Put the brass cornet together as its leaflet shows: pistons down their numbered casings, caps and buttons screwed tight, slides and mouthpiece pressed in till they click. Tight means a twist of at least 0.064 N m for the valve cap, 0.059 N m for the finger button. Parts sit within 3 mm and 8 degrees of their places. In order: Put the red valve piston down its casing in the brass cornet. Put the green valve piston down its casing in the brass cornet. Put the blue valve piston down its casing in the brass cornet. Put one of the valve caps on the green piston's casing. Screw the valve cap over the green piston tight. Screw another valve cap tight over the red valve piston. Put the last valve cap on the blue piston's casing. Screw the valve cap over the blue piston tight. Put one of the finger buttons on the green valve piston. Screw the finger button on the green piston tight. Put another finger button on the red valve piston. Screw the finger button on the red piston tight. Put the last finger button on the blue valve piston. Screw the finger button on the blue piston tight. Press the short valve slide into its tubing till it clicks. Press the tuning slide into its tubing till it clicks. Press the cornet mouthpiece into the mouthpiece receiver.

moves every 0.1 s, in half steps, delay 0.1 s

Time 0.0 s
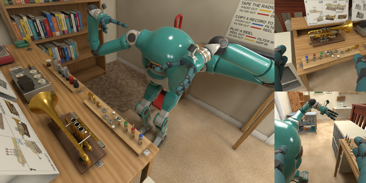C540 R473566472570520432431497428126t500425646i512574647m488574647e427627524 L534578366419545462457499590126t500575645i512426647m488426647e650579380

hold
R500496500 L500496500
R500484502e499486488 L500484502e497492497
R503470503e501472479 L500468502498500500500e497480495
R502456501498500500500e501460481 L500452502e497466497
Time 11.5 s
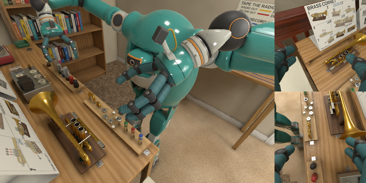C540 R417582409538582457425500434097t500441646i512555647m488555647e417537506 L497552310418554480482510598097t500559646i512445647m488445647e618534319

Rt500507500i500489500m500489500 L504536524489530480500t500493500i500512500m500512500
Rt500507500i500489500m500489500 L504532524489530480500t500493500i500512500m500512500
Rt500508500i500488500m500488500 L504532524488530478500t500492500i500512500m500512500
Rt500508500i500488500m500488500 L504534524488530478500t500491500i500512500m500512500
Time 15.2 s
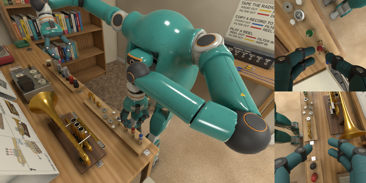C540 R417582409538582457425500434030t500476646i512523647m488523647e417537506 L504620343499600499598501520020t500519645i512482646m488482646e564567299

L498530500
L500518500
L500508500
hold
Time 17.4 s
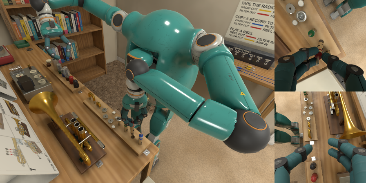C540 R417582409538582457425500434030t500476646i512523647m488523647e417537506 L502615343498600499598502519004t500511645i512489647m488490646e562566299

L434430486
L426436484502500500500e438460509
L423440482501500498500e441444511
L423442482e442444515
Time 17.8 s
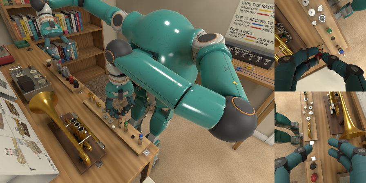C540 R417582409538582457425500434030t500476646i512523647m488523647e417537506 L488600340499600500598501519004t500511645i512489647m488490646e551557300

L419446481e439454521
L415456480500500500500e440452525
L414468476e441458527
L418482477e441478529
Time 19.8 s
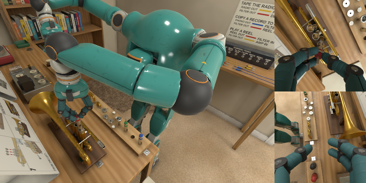C540 R417582409538582457425500434030t500476646i512523647m488523647e417537506 L455595331494600500598506520004t500511645i512489647m488490646e529548308

L500516500500502500500
L500532500500506500500t500492497i500509496
L500548500500510500500
L500552500500512500500
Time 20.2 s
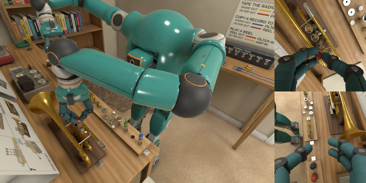C540 R417582409538582457425500434030t500476646i512523647m488523647e417537506 L455600331494600500598506517004t500511645i512489647m488490646e529550308

L500548500500510500500
L500538500500508500500
L500526500
L500518498
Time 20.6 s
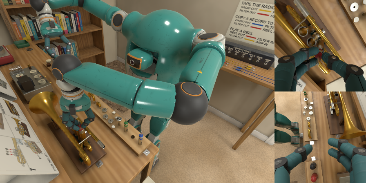C540 R417582409538582457425500434030t500476646i512523647m488523647e417537506 L455610331494600501599506510004t500511645i512489647m488490646e530555308

L498508500500492502500
L500504500500482502500
L500504500500476500500
L500504500500476500500
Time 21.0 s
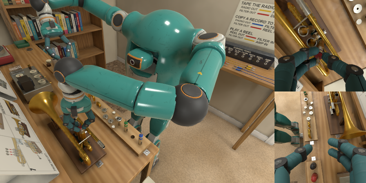C540 R417582409538582457425500434030t500476646i512523647m488523647e417537506 L455611331493600500598507518004t500511645i512490646m488491646e530556308

L500504500500476500500
L500502500500478500500
L500500500500486500500
L500500500500494500500
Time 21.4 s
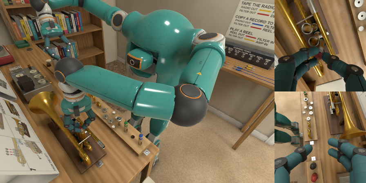C540 R417582409538582457425500434030t500476646i512523647m488523647e417537506 L455611331493600499594507534004t500511645i512490646m488491646e530557308

hold
hold
Lt500495498i500504498m500502499
Lt500500499i500501500m500501500
Lt500502500i500499500m500498500
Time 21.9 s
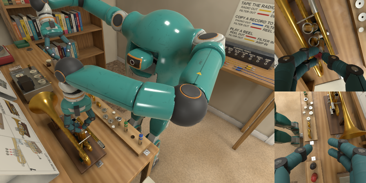C540 R417582409538582457425500434030t500476646i512523647m488523647e417537506 L455611331493600499593507535005t500512645i512489646m488490646e530556308

Lt500503500i500497500m500497500
Lt500503500i500496500m500496500
Lt500506500i500493500m500493500
Lm500494500
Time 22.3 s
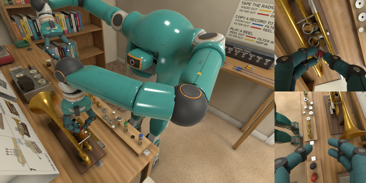C540 R417582409538582457425500434030t500476646i512523647m488523647e417537506 L455611331493600499593507535011t500515646i512486647m488487646e530556308

hold
Li500499500
hold
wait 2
L500476500
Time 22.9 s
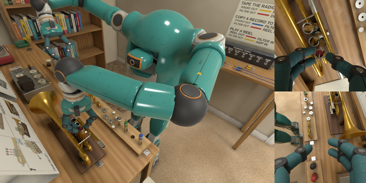C540 R417582409538582457425500434030t500476646i512523647m488523647e417537506 L455611331493600499593507535020t500520646i512482647m488482646e530556308

L504454501
L529452515500504498500
L557468531501510496500
L581488542500514494500
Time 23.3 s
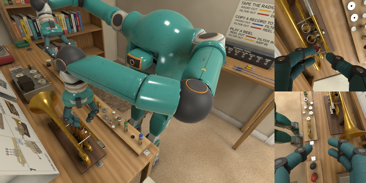C540 R417582409538582457425500434030t500476646i512523647m488523647e417537506 L459603334494600499594506533020t500520646i512482647m488482646e531553307

L592504547500514494500
L597518550500514492500
L595526548500514492500
L587536542501510496500
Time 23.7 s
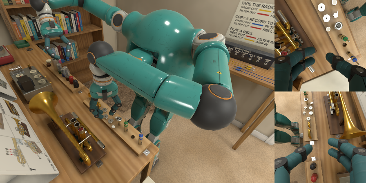C540 R417582409538582457425500434030t500476646i512523647m488523647e417537506 L479605344498600499597502523020t500520646i512482647m488482646e541552303

L579544536501504498500
L563544528
L542536520
L521520509
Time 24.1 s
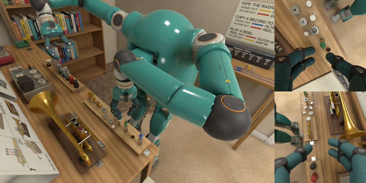C540 R417582409538582457425500434030t500476646i512523647m488523647e417537506 L494614351499600499598501520020t500520646i512482647m488482646e549557300

L507506502
hold
hold
L498518499
L496538499500502500500
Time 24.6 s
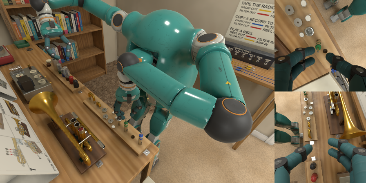C540 R417582409538582457425500434030t500476646i512523647m488523647e417537506 L496616352500600500598501520020t500520646i512482647m488482646e550559300

L496546501
L498542500
L500534500
L500524500
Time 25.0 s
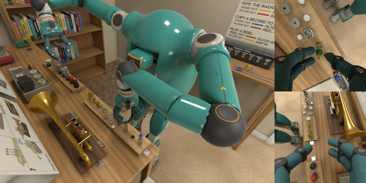C540 R417582409538582457425500434030t500476646i512523647m488523647e417537506 L495624352500600500598500519020t500520646i512482647m488482646e550564301

L500512500500500502500
hold
hold
hold
